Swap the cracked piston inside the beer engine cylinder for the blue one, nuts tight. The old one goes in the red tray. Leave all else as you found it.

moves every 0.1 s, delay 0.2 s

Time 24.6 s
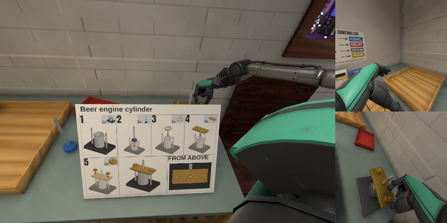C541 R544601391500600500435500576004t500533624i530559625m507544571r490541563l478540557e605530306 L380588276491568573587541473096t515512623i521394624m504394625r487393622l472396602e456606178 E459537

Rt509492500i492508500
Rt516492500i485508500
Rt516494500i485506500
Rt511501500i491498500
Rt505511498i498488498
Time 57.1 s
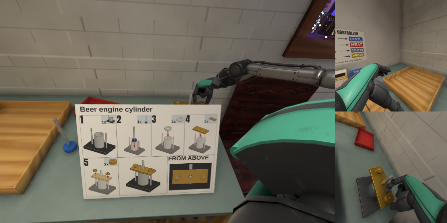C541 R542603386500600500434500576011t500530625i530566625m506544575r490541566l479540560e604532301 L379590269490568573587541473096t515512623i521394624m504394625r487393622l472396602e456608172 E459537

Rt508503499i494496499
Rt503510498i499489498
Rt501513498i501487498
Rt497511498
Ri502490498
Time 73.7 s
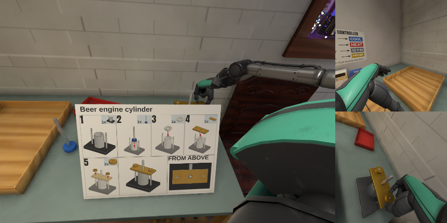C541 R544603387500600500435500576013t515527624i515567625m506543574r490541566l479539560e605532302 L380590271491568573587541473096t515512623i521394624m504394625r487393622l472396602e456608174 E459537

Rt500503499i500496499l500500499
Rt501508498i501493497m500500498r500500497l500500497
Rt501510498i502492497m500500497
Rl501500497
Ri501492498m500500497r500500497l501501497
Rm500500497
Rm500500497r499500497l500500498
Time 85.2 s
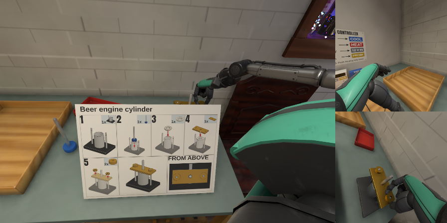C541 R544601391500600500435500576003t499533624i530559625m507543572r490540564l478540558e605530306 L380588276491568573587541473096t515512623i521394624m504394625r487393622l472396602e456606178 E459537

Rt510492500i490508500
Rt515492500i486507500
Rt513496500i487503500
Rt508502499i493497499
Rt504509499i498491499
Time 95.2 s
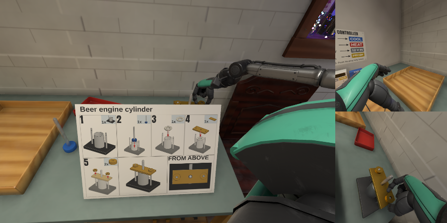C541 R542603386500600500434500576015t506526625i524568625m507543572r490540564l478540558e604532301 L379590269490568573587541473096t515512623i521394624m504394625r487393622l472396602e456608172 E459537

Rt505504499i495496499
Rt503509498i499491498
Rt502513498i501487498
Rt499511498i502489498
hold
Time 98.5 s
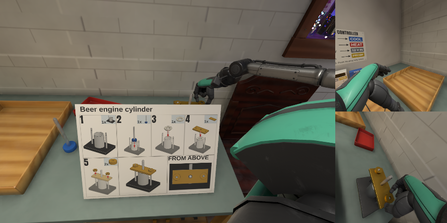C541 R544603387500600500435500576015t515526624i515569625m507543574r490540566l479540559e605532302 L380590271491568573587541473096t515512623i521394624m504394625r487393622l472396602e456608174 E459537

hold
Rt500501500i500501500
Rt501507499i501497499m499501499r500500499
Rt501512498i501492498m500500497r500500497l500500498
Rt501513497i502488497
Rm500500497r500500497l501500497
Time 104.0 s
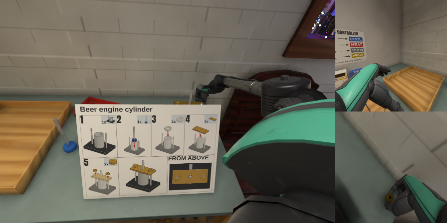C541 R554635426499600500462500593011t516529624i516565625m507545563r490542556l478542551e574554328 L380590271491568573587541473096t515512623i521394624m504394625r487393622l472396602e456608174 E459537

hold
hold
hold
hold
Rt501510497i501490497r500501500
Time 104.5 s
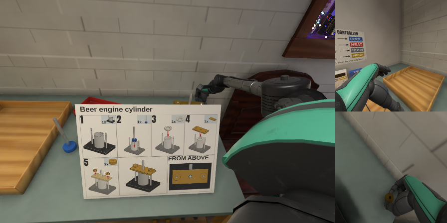C541 R552634425500600500462500592011t516529624i516565625m507545563r490542556l478542551e573554327 L379590269490568573587541473096t515512623i521394624m504394625r487393622l472396602e456608172 E459537

Rt500504499i500496499
Rt500499500i500501500r500499500
Rt500499500i500501500r500499500
Rt500498500i500502500
Rt500498500i500502500
Rt500494500i500505500m500500501r500500501l500500501
Rt500492500i500508500m500499505r500500503l500499503
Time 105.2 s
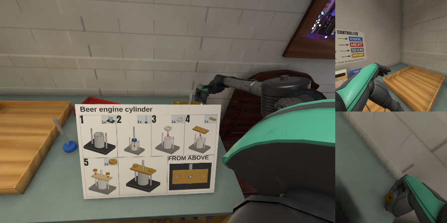C541 R554634426500600500462500593015t516526625i516568625m507545563r490542556l478542551e574554328 L380590271491568573587541473096t515512623i521394624m504394625r487393622l472396602e456608174 E459537

Ri500506500m500498507r500499504l501497504
Rm500498508r500499507l501498505
Rm500500506l500499503
Rm500500504r500500504l500500502
Rm500500503r500500502l500500502
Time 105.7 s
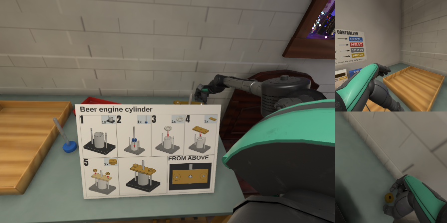C541 R554634426500600500462500593025t515519624i516575625m507543571r490540562l479539556e574554328 L380590271491568573587541473096t515512623i521394624m504394625r487393622l472396602e456608174 E459537

Rr500500502
hold
Rl500500502
hold
R501498500
R501489500
R500476500
R497461497501499500500
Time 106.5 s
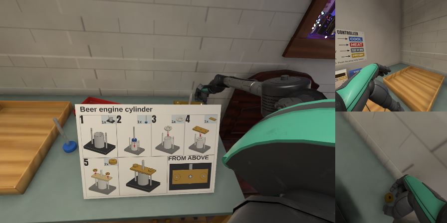C541 R554633426499600500463500593026t515518624i516575625m507543574r490540566l478539560e575553328 L380590271491568573587541473096t515512623i521394624m504394625r487393622l472396602e456608174 E459537

R495450493503498500500
R491445488505497500500
R486446483506497500500
R481449479508496500500
R479452476509495500500
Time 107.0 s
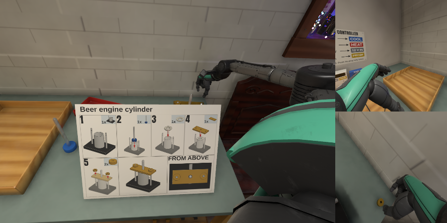C541 R551611423500600505460495591026t515518624i516575625m507543574r490540566l478539560e586544323 L380590271491568573587541473096t515512623i521394624m504394625r487393622l472396602e456608174 E459537

R475457472511493500500
R471462467511492500500
R467471463505491500500
R464480462498491499500
R462488462490491499500
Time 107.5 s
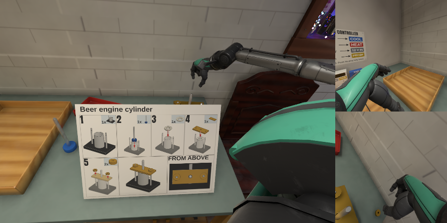C541 R539588409499597524450479584026t515518624i516575625m507543574r490540566l478539560e599535311 L380590271491568573587541473096t515512623i521394624m504394625r487393622l472396602e456608174 E459537

R463494463485491498500
R467504468484491498500
R473515473487493499500
R484522484491496499500
R494523493496498500500
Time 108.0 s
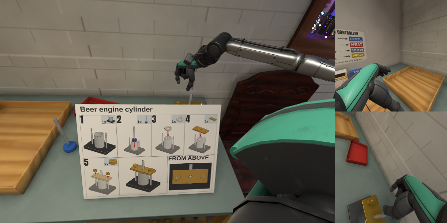C541 R521586390500600505437496578026t515518624i516575625m507543574r490540566l478539560e599534311 L380590271491568573587541473096t515512623i521394624m504394625r487393622l472396602e456608174 E459537

R498515498
R500506500
R500500500
hold
hold
hold
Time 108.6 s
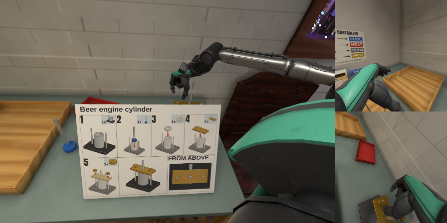C541 R518593387499600500435500576026t515518624i516575625m507543574r490540566l478539560e597536314 L380590271491568573587541473096t515512623i521394624m504394625r487393622l472396602e456608174 E459537

R501511500500501499500
R501522500
R500525500
R500520499
R500512499
hold
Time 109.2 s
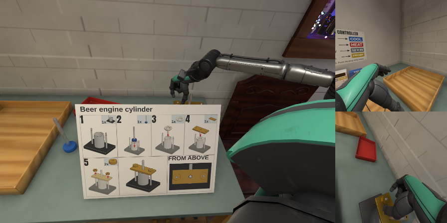C541 R518600387500600500436500577026t515518624i516575625m507543574r490540566l478539560e596536314 L380590271491568573587541473096t515512623i521394624m504394625r487393622l472396602e456608174 E459537

hold
hold
Rt500505500i500495500
hold
Rt499505500
Rt499505500i499495500
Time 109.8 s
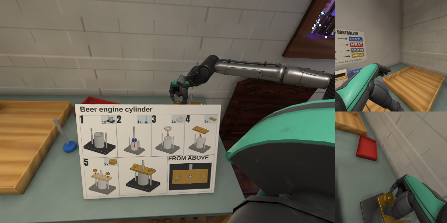C541 R518603387500600500436500577023t516520625i516573625m507543574r490540566l478539560e596537315 L380590271491568573587541473096t515512623i521394624m504394625r487393622l472396602e456608174 E459537

Ri499495500
Rt500505500i500495500
Rt500505500i500494500
Rt500502499i500497499
Rt501506498i501493498m500500499r500500499l501500499
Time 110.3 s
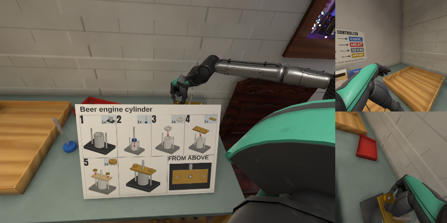C541 R518603387500600500436500577013t515526625i515566626m507543574r490540566l478539560e596537315 L380590271491568573587541473096t515512623i521394624m504394625r487393622l472396602e456608174 E459537

Rt501511497i502488497m500500497r500500497l501500497
Rt501513497i502487497
Rm500500497r500500497
Rt501513497i502487496m500500497r500500497l501500497
Rm500500497
Rm500500497r500500497
Rm500500497r500500497l500500498
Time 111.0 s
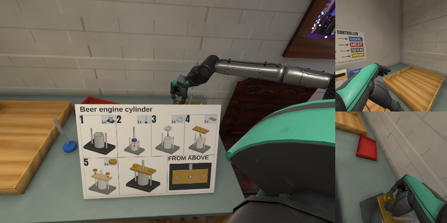C541 R518603387500600500436500577012t515528624i515565626m507543571r490540562l479539556e596537315 L380590271491568573587541473096t515512623i521394624m504394625r487393622l472396602e456608174 E459537

hold
Rm500500497r500501497l500501498
hold
Rm500500497r499501498
hold
Rm500501498r499501499l500501499
hold
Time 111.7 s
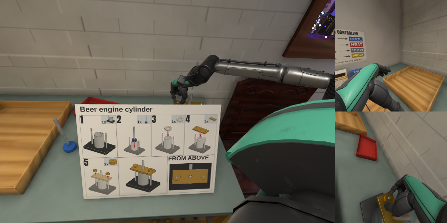C541 R517603386500600500436500577012t515528624i515565625m507543564r490541557l479540552e595537314 L379590269490568573587541473096t515512623i521394624m504394625r487393622l472396602e456608172 E459537

hold
Rr500502499l500501499
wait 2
Rt500507498i501493498m500500501r500499501l500499501
Rt500496500i500504500m500500502r500498502l501499502
Rt500495500i500505500m500500503r500498503l501499503
Rm500500503r500499503
Rl500500502
Rm500500502r500500502
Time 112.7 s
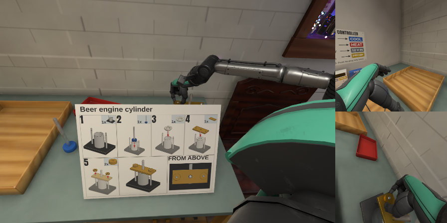C541 R518603387500600500436500577018t515524624i515569625m507544566r490541559l479541553e596537315 L380590271491568573587541473096t515512623i521394624m504394625r487393622l472396602e456608174 E459537

Rt500501500i500498500l500500501
Rt501507499i501493499m500500502l501500501
Rt501514498i502486498r500500501
Rt501518496i502483496
Rt497515497i502484496r500500501l500500501
Ri503484495m500500501
Rt497515496
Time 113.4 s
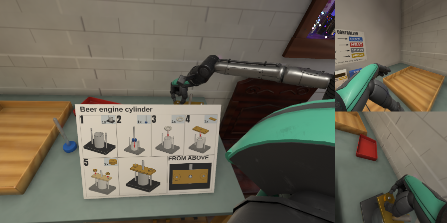C541 R518603387500600500436500577012t516528624i516565625m507544568r490541561l479541555e596537315 L380590271491568573587541473096t515512623i521394624m504394625r487393622l472396602e456608174 E459537

Rt497516496i504484495
Rt498517496i504484495
Rt498518497i504483495
Rt500518497r500500501
Rt501518497i500483495
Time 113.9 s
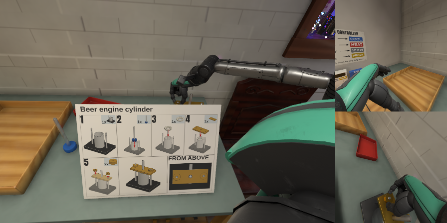C541 R518601391500600500436500577010t509529624i520563625m507544569r490541562l478541556e596535318 L380588276491568573587541473096t515512623i521394624m504394625r487393622l472396602e456606178 E459537

Rt504518497
Rt497502500i504498500
Rt496498500i505502500
Rt496497500i505503500
Rt500495500i500505500
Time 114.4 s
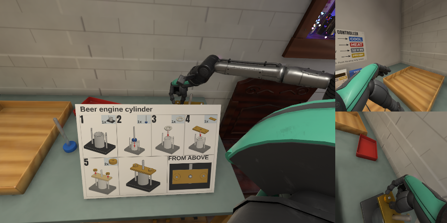C541 R518601391500600500436500577003t501534624i528559625m507544569r490541562l478541556e596535318 L380588276491568573587541473096t515512623i521394624m504394625r487393622l472396602e456606178 E459537

Rt508492500i493508500
Rt514492500i486508500
Rt515494500i486506500
Rt510501499i491498499
Rt505510498i497490498
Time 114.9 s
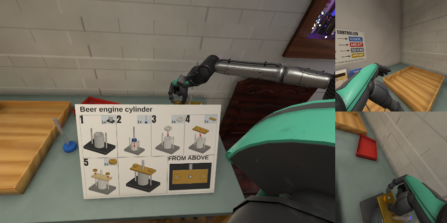C541 R517603386500600500436500576015t506526624i525567625m507544569r490541562l478541556e595537314 L379590269490568573587541473096t515512623i521394624m504394625r487393622l472396602e456608172 E459537

Rt502516497i500483497
Rt498515497i502484496
hold
Rt497515496i503485495
Ri504485495
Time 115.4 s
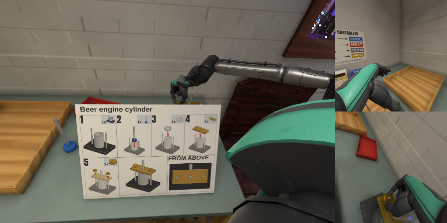C541 R518603387500600500436500577011t515528624i515564625m507544569r490541562l478541556e596537315 L380590271491568573587541473096t515512623i521394624m504394625r487393622l472396602e456608174 E459537

Rt497516496i504485495
Rt498517497i505484496
Rt499518497
Rt500518497i501484495
Rt503518497i499484495
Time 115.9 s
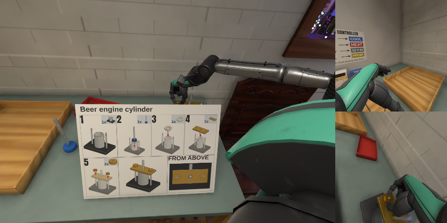C541 R518603387500600500436500577008t507530624i523562625m507544569r490541562l478541556e596537315 L380590271491568573587541473096t515512623i521394624m504394625r487393622l472396602e456608174 E459537

Rt497503500i504498500
Rt496500500i505500500
Rt495498500i504503500
Rt498496500i501504500
Rt504493500i495507500
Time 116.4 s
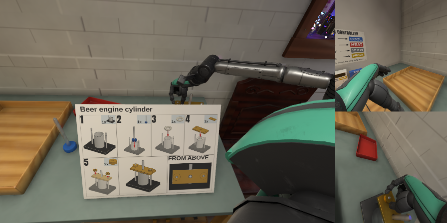C541 R518601391500600500436500577004t500533624i530559625m507544569r490541562l478541556e596535318 L380588276491568573587541473096t515512623i521394624m504394625r487393622l472396602e456606178 E459537

Rt512492500i488508500
Rt516493500i486506500
Rt512498500i489502500
Rt507506499i495493499
Rt503514497i499486497
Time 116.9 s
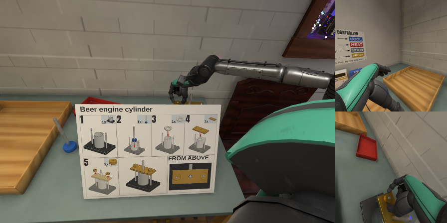C541 R518603387500600500436500577016t509525624i521568626m507544569r490541562l478541556e596537315 L380590271491568573587541473096t515512623i521394624m504394625r487393622l472396602e456608174 E459537

Rt502517496i502483496
Rt498515497
Ri503485496
Rt497515496i503485495
Rt497516496i504484495
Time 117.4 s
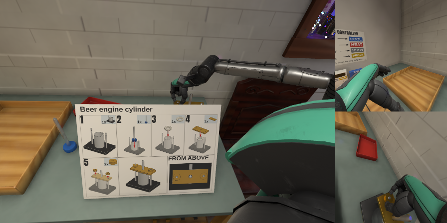C541 R518603387500600500436500577011t514528624i516564625m507544569r490541562l478541556e596537315 L380590271491568573587541473096t515512623i521394624m504394625r487393622l472396602e456608174 E459537

Rt497517496i504484495
Rt498518497i504484495
Rt500519497i502483495
hold
Rt504518497i498484495
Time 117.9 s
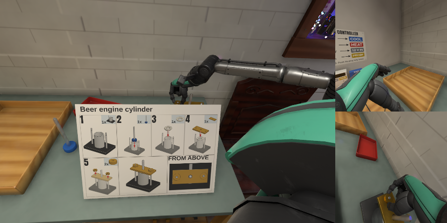C541 R518601391500600500436500577008t506531624i524562625m507544569r490541562l478541556e596535318 L380588276491568573587541473096t515512623i521394624m504394625r487393622l472396602e456606178 E459537

Rt496501500i503499500
Rt495499500i505502500
Rt496497500i503503500
Rt502494500i499506500
Rt509492500i491508500
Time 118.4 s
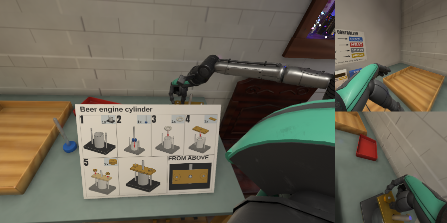C541 R518603387500600500436500577005t498532624i531560625m507544569r490541562l478541556e596537315 L380590271491568573587541473096t515512623i521394624m504394625r487393622l472396602e456608174 E459537

Rt515492500i486508500
Rt514496500i487504500
Rt509502499i492497499
Rt505511498i498488498
Rt502517496i501483496
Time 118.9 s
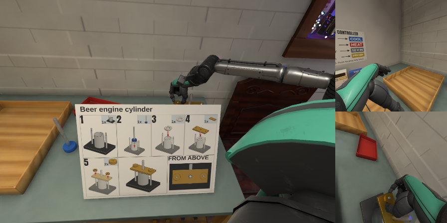C541 R518603387500600500436500577018t513524625i517569626m507544569r490541562l478541556e596537315 L380590271491568573587541473096t515512623i521394624m504394625r487393622l472396602e456608174 E459537

Rt498515496i502484496
Ri503485496
Rt498515497
Rt497516496i504485495
Rt497517496i504484495
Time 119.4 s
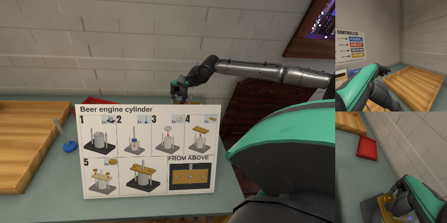C541 R518603387500600500436500577011t513528624i516564625m507544569r490541562l478541556e596537315 L380590271491568573587541473096t515512623i521394624m504394625r487393622l472396602e456608174 E459537

Rt498518496i504484495
Rt499519497i503483495
Rt501519497i501483495
hold
Rt497503500i503498500
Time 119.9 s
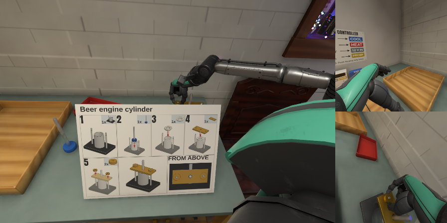C541 R518603387500600500436500577007t505531624i526561625m507544569r490541562l478541556e596537315 L380590271491568573587541473096t515512623i521394624m504394625r487393622l472396602e456608174 E459537

Rt496500500i503502500
Rt496498500i504503500
Rt499496500i500505500
Rt506493500i494507500
Rt513492500i487508500
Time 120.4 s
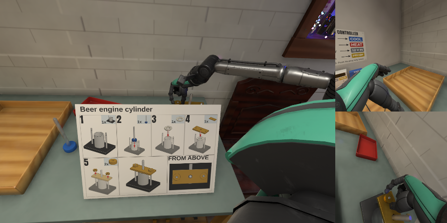C541 R518603387500600500436500577007t498531624i532561625m507544569r490541562l478541556e596537315 L380590271491568573587541473096t515512623i521394624m504394625r487393622l472396602e456608174 E459537

Rt515494500i485506500
Rt511499500i490500500
Rt506508499i496492499
Rt503515497i501484497
Rt502517496i502483496
